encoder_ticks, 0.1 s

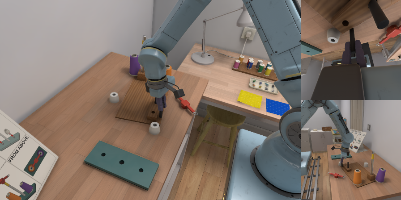R joints 32 42 28 118 -40 49 11, 452 -80 70, -24 4 -97, -17 -99 0, 10. Torso joints 511. Camera 279 464 587, 28 -70 -65, -91 -41 6
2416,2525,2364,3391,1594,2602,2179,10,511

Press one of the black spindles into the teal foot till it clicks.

2416,2478,2396,3419,1613,2624,2186,0,512
